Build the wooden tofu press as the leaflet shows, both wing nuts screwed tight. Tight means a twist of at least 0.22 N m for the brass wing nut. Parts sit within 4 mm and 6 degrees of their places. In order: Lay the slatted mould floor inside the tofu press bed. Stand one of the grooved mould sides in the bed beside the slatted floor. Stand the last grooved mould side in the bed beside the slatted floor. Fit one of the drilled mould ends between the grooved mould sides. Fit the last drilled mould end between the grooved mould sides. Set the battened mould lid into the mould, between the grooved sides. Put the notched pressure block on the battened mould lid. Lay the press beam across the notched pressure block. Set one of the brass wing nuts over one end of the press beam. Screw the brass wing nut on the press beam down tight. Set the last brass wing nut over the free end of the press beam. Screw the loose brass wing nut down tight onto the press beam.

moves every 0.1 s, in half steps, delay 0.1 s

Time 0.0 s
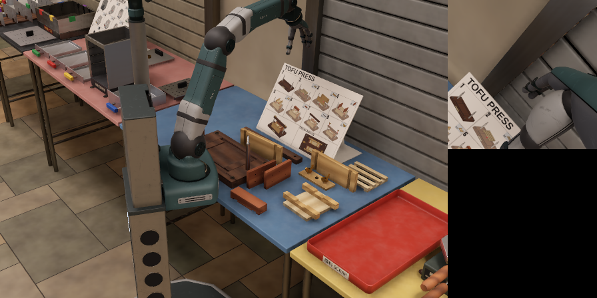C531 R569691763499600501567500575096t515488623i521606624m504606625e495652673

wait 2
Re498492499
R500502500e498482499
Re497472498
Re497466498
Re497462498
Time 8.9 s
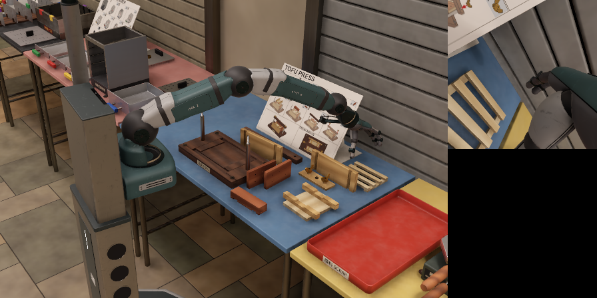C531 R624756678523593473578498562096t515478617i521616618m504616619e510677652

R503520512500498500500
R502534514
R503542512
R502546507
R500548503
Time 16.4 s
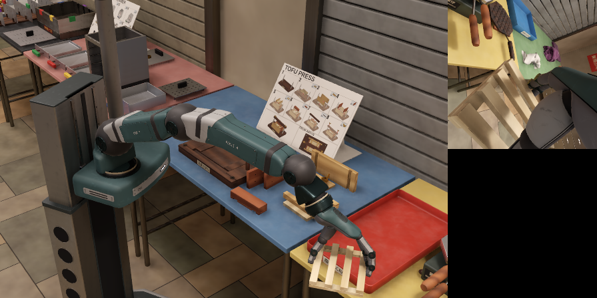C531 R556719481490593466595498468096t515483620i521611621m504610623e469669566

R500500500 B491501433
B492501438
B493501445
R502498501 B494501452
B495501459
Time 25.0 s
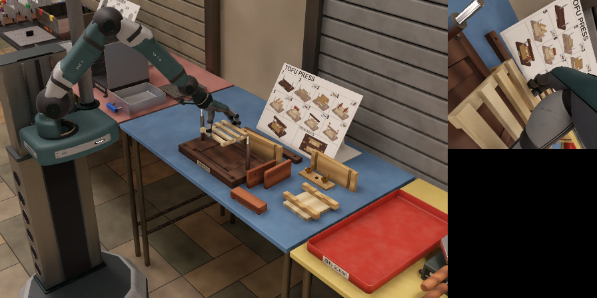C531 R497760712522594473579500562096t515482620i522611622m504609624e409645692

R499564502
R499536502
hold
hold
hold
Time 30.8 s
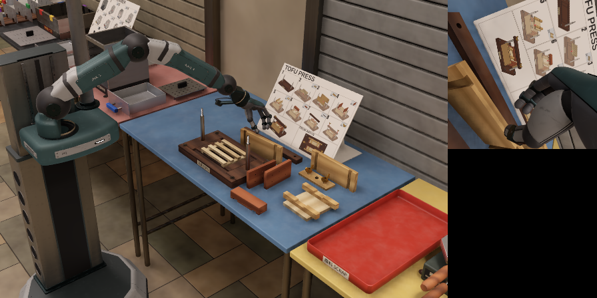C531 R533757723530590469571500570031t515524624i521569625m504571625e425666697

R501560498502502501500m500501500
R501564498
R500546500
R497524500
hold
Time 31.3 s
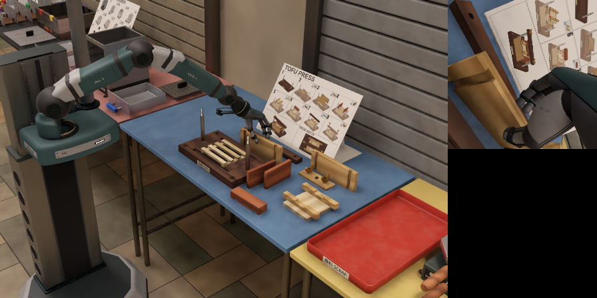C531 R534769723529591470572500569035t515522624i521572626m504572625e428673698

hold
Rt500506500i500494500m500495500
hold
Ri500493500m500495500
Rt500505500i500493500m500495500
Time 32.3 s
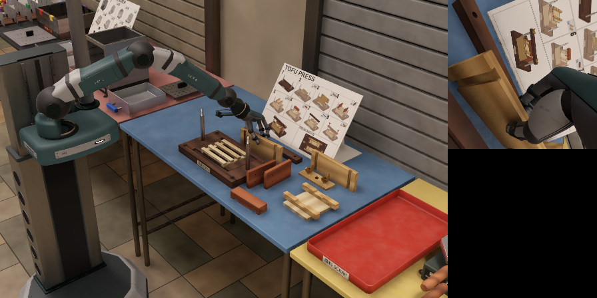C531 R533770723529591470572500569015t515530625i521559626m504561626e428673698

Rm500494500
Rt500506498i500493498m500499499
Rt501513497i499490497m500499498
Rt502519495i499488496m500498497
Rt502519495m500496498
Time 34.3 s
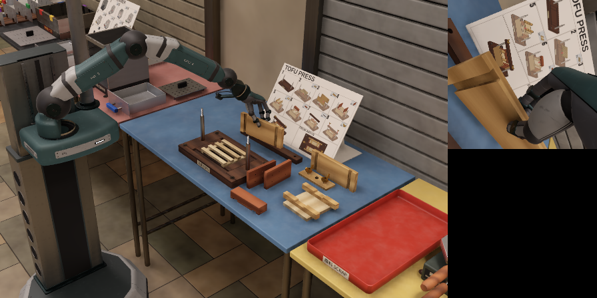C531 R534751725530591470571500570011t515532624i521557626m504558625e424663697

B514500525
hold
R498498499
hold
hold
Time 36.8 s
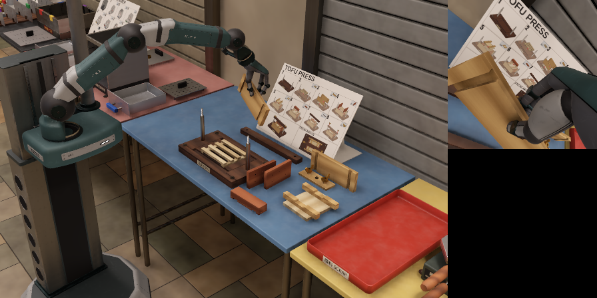C531 R527721726490599488591514539011t515532624i521557626m504558625e422656693

R486514485509530519500
R486512485509530519500
R486514485507532518500
R486514485507532518500
R486512485507532518500
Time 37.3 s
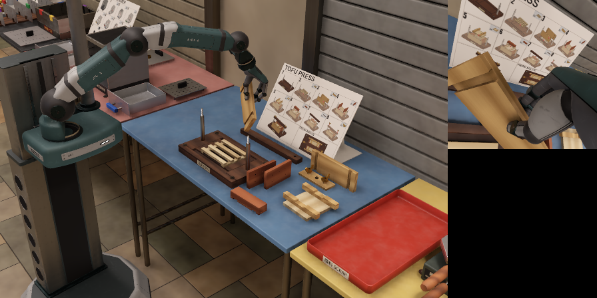C531 R523725723472596501595527514011t515532624i521557626m504558625e425659692

R486512485505532516500
R485514484504532518500t503516496i499486495
R483514485504532518500
R485514487503532517500
R485514487503534517500
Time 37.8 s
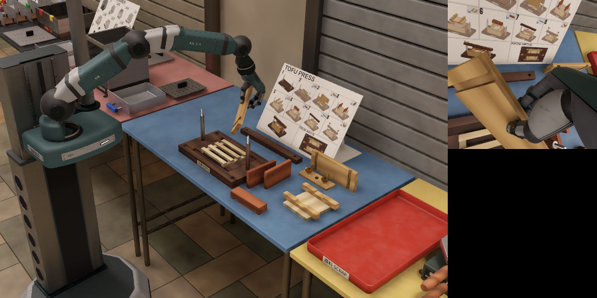C531 R518729720460590517589543486011t515531625i521557626m504558625e427661691

R483514485503534517500
R483512485501534516500
R483512485501532516500
R483514485500532517500
R483514485498532516500
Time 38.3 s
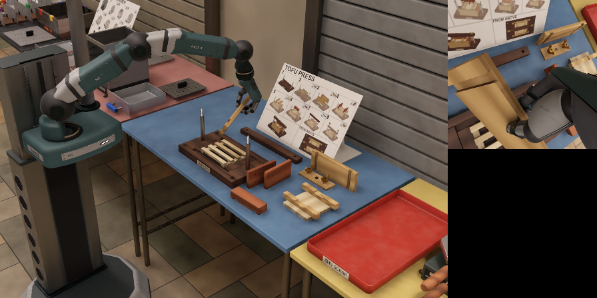C531 R514732717454583531574555462011t515531625i521557627m504558625e428663690

R483514485498534516500
R481512486497534515500
R481514486497534515500
R482512487495532516500
R482514487494532515500
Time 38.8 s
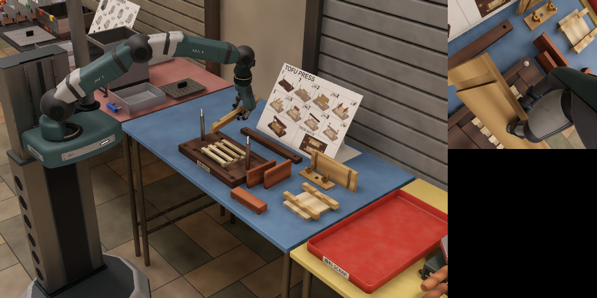C531 R510736714454578542554562443011t515531625i521557627m504558625e429663689

R482514487494532515500
R479514487492534514500
R479514487492534514500
R482512487492532514500
R482512487491532516500
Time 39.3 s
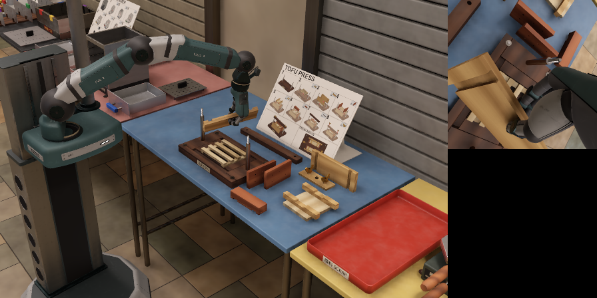C531 R505739711458575551526563427011t515531625i521557627m504558625e430665688

R481512489489532515500
R480514490489532515500
R480512490488532513500
R481512489487532515500
R479514487487530515500
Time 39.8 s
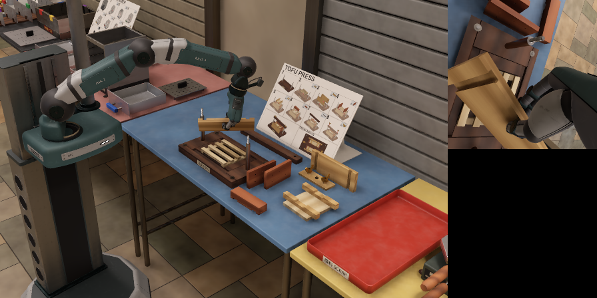C531 R500743708465576555492556417011t515531625i521557627m504558625e431667687

R480514490485530514500
R480512490483530513500
R480512490483530513500
R480512490482528514500
R480514490482528514500
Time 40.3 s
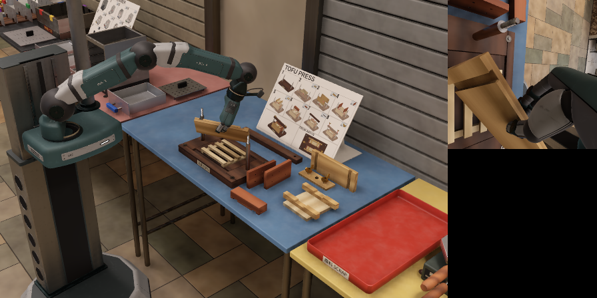C531 R496747706470579553466543416011t515531625i521557627m504558625e432669687

R479514492481528513500
R479512492481528513500
R480512493478528513500
R481512491478526513500
R481512491478526513500
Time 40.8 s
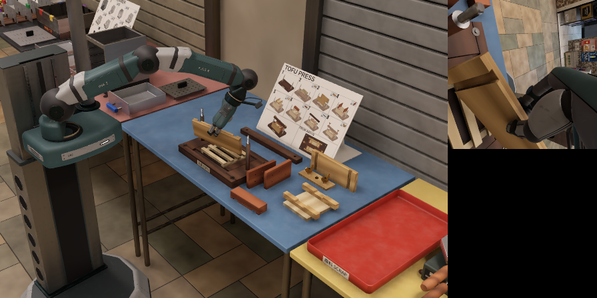C531 R490751703472585544439520423011t515531625i521557626m504558625e435674688

R479512492476524512500
R479514492476524512500
R480512493475524511500
R485510494477520511500
R488508496484514508500
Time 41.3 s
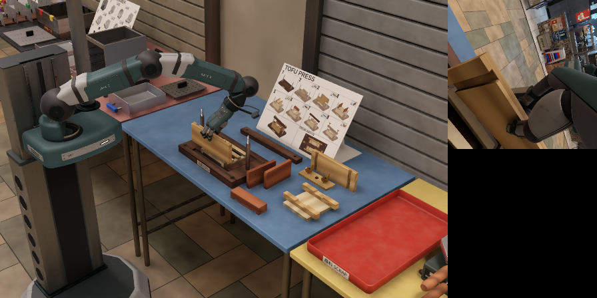C531 R485754701471591532423498436011t515531625i521557626m504558625e436679689

R492504497492506504500
hold
hold
R500500500500500500500
hold
R500502497500502497500
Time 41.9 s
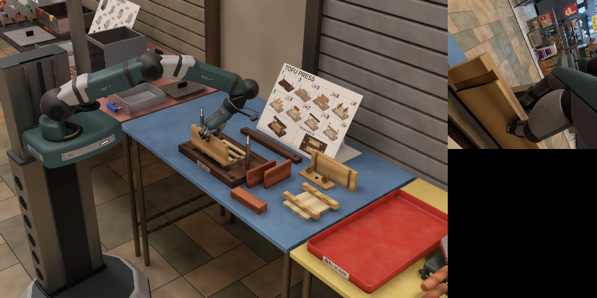C531 R484755700471591529421494439011t515531625i521557626m504558625e437680689

R496504495500502493500
R496508495
R497510498
R501512498501500498500
R500510500
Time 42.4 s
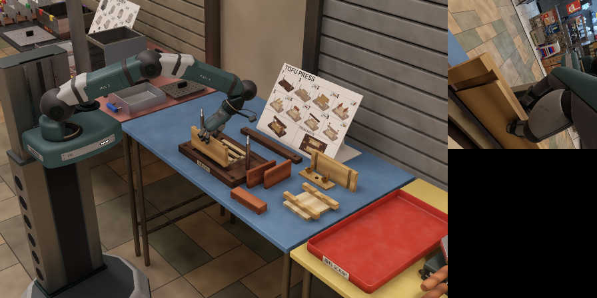C531 R484757700474592529420497439011t515531625i521557626m504558625e436678689

R498510499
R498510499
R500510500
R503510502498500499500
R504510505
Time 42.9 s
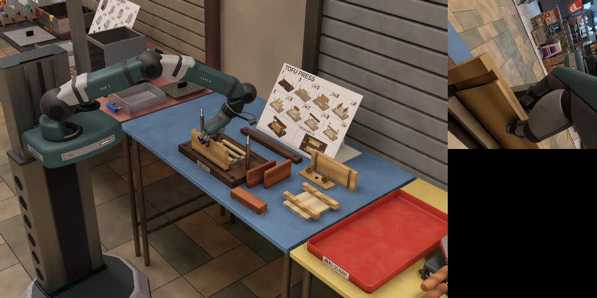C531 R484760700474592530421497439011t515531625i521557626m504558625e437679689

R502510504
R500510500
R500510497
R500510500t502517495i499487495
R500510500
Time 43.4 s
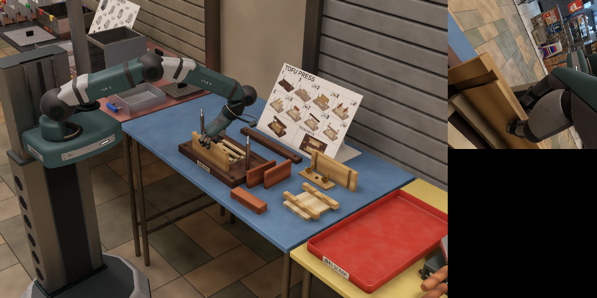C531 R485763700475592529420497440011t515531625i521557626m504558625e437681689

R500508500
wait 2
Rt501509498i500493498m500498500
Rt501500500i501500500m500499500
Rt500498500i500502500m500502500
Rt500496500i499504500m500504500
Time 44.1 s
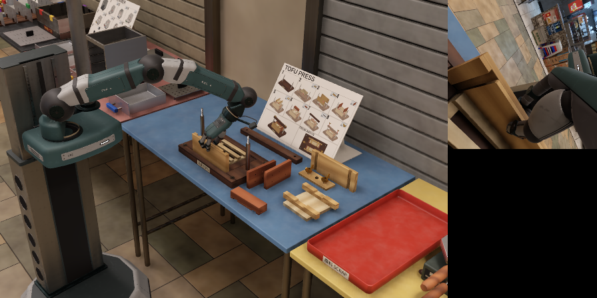C531 R485764700475592529420497440012t514531625i521557627m504558626e437682689

Rt500491499i500516499m500511499
Rt501492499i500513498
Rt501498500i500507499m500506500
hold
Rt500503500i500498500
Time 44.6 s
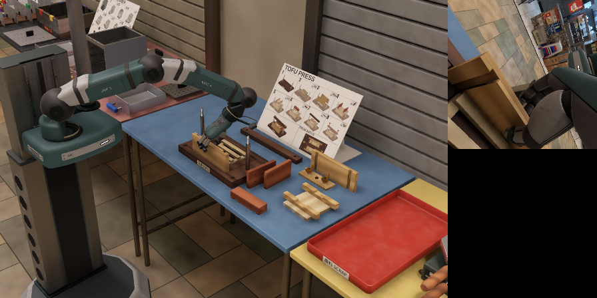C531 R485764700475592529420497440033t515522624i521571625m504569625e437682690

hold
hold
R498480499
R500456500
R502430501501498498500
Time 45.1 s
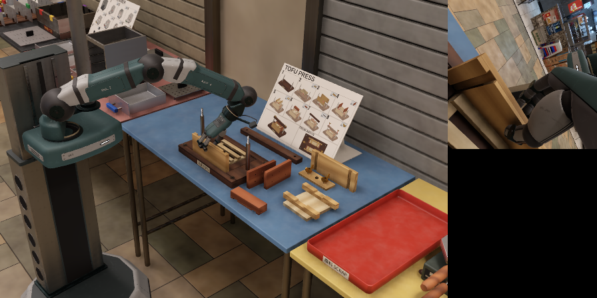C531 R485762700475592529420497440029t515525624i521569625m504569625e437681689

R504418501505496496500t500497500i500503500m500503500
R511434505514488495500
R519460509520480493500t500497500
R522486511523476489500
R522498511524474488500
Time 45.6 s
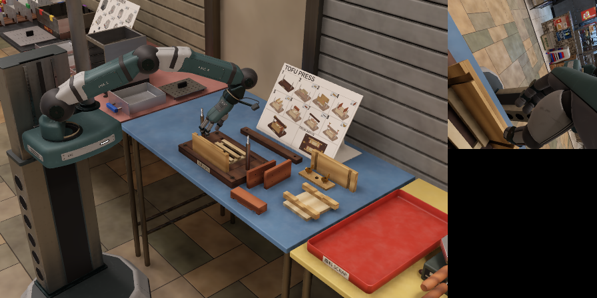C531 R488747702476590536427508432034t515522624i521572625m504572625e434673689

R522502511524474488500
R522504511522474487500
R523504512521474488500
R523502512519472487500
R523502512519472487500
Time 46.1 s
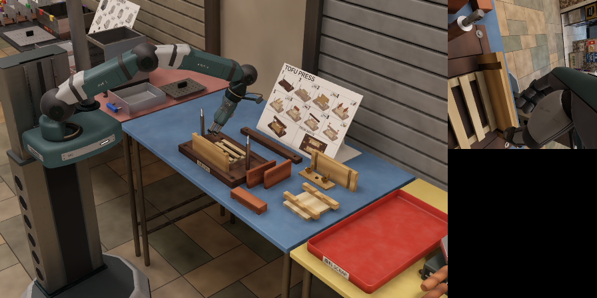C531 R493747705475584548447529420035t515522624i521572625m504572625e433672689

R522502514519470487500
R522504514518470486500
R522504514518470486500
R522502514515470486500
R522502514515470486500
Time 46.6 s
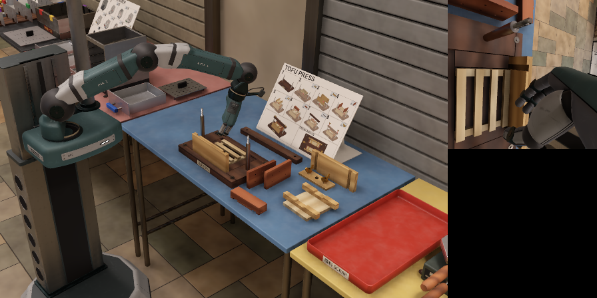C531 R500748710470579554477549416035t515522624i521572625m504572625e433671689

R522502514513470485500
R522502514513470485500
R521502515512468487500
R521502515512468487500
R523502517511468485500
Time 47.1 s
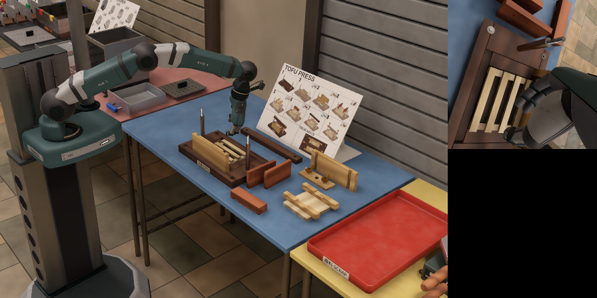C531 R505749713465576554504559419035t515522624i521572625m504572625e433671690

R521502515511468485500
R521502515508468486500
R521502515508468486500
R523502517508468486500
R520500517506468485500
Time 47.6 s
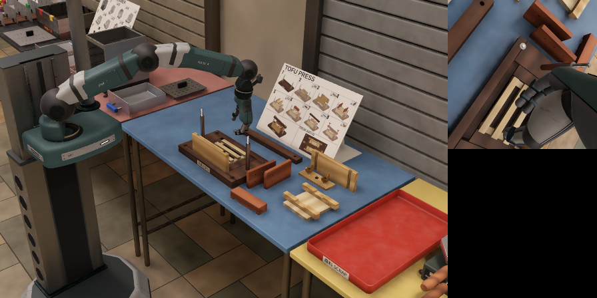C531 R510749717459577549534563430035t515522624i521572625m504572625e433672691

R520500517506468485500
R520500517505468484500
R520502517505466484500
R519502519503466485500
R519500519503468485500
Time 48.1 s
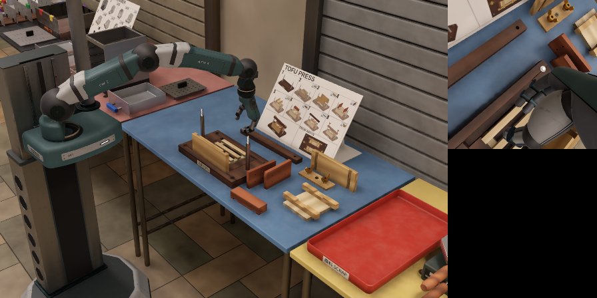C531 R516750722456581539563559450035t515522624i521572625m504572625e433673693

R520500520502468484500
R519500519502468484500
R519502519500466483500
R519502519500466483500
R517502520499468484500
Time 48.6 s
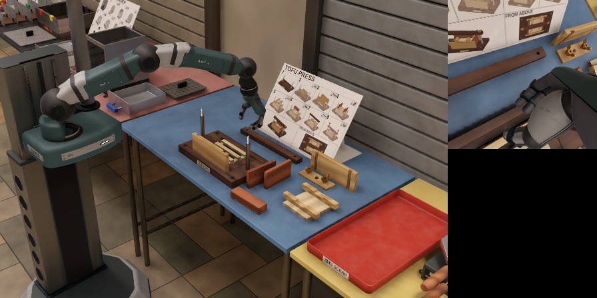C531 R521750726458587526583548472035t515522624i521572625m504572625e433674694

R517500520499468484500
R517500520497468483500
R516500519497468483500
R515500521496468482500
R515500521496468482500
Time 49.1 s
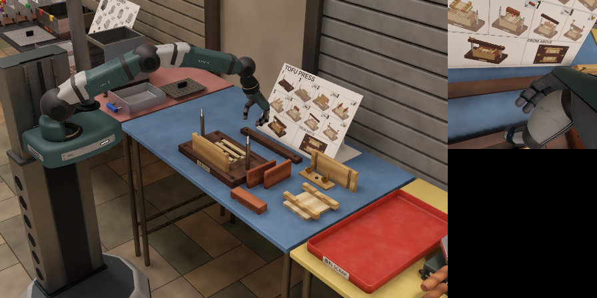C531 R526751731466593513594535497035t515522624i521572625m504572625e433675697

R517500520496468482500
R517502520494468481500
R515502521494470481500
R513500522493470482500
R515500521491470481500
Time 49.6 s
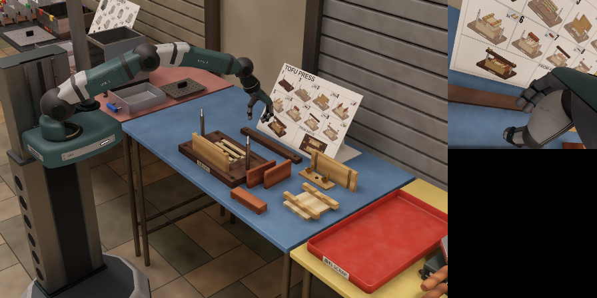C531 R531751736479598499595520523035t515522624i521572625m504572625e433675699

R515502521491470481500
R513502519493470480500
R512502521491470479500
R513502522490470480500
R515502521490472480500
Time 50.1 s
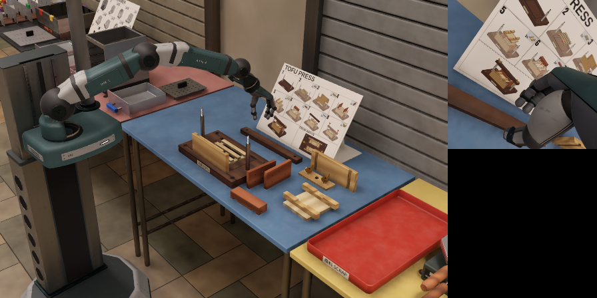C531 R535752740498599488588507547035t515522624i521572625m504572625e432675701

R513502519490474480500
R510500517490478483500
R508500513492482487500
R504502508
hold
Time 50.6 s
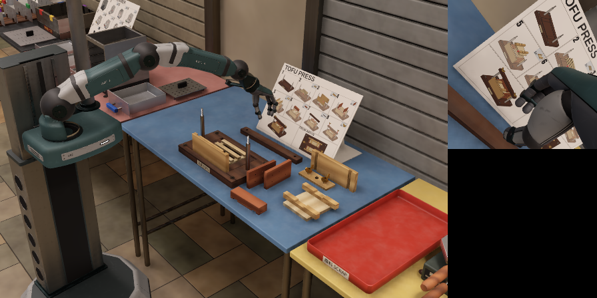C531 R538752744514597482579500561035t515522624i521572625m504572625e431676702

hold
hold
B502500500
B510500500
B521500501
B533500503
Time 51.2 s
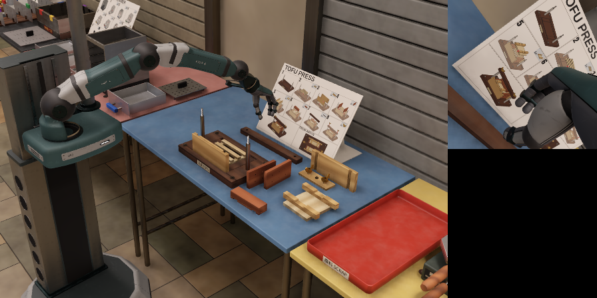C531 R540752741514597482579500561035t515522624i521572625m504572625e434676699

B543501506
B551501506
B558501505
B564501503
B569501503
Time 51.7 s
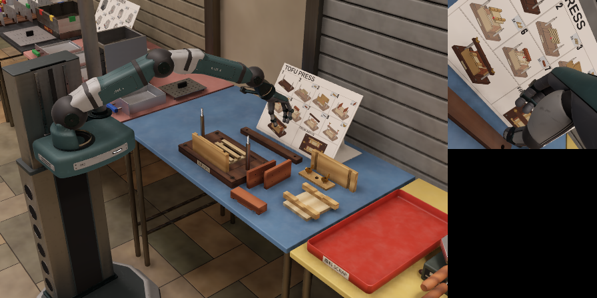C531 R554752726514597482579500561035t515522624i521572625m504572625e447676684

B571501502
B570501501
B568501500
B565501499
B560501499
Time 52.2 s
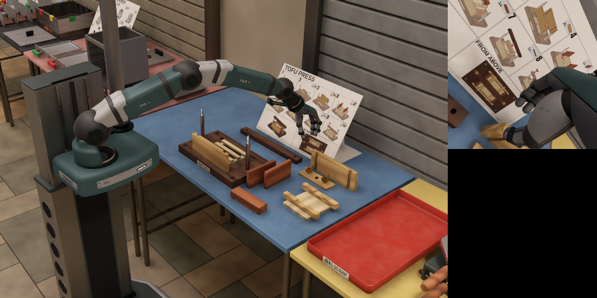C531 R578753701514597482579500562035t515522624i521572625m504572625e472676659

B553501498
B543500498
B534500498
B523500499
B512500500
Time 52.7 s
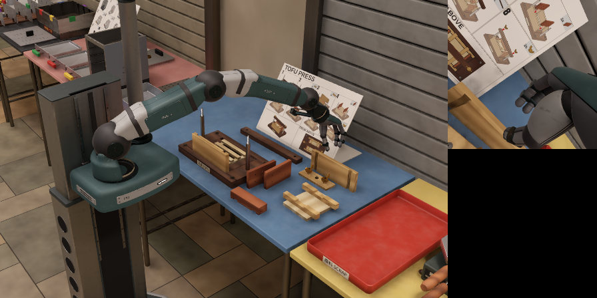C531 R596753681514597482579500561035t515522624i521572625m504572625e489676640

hold
hold
hold
hold
hold
